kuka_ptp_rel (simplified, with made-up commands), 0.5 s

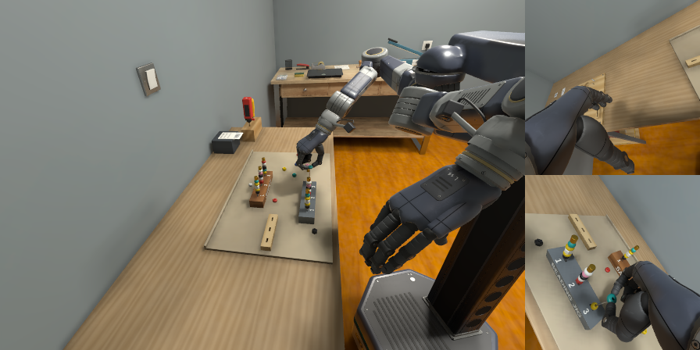R joints 83 96 -103 122 64 -45 42, 425 -277 916, 0 1 -100, 99 16 0, 4, tips 18 32 106, 19 60 108, 7 43 70, -9 41 62, -22 39 56. L joints -49 96 61 116 -74 -98 -63, 442 230 1088, 0 0 -100, -100 0 0, 96, tips 15 12 123, 21 -106 124, 4 -106 125, -13 -107 122, -28 -104 102. Torso joints 542. Base. Camera 669 457 1402, -9 -83 -55, -98 15 -8

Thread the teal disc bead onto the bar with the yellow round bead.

R: PTP_REL {A1 -0.16, A2 -1.41, A3 -1.25, A4 -0.45, A5 -2.06, A6 0.25, A7 0.38}
R: GRIP(2.5)
L: PTP_REL {A1 -0.03, A2 0.01, A3 -0.06, A4 0.05, A5 -0.04, A6 -0.03, A7 -0.02}
